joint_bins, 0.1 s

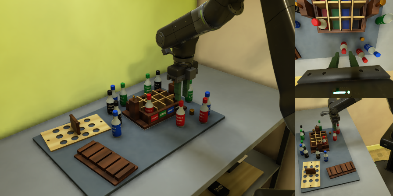R joints 50 42 77 0 61 -8, 356 -462 143, 0 0 -100, -67 -74 0, 30. Torso joints 507. Base. Camera 396 431 621, 8 -87 -48, -100 -8 -2

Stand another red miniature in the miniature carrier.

128 132 130 128 122 128 70 128 128 128 128
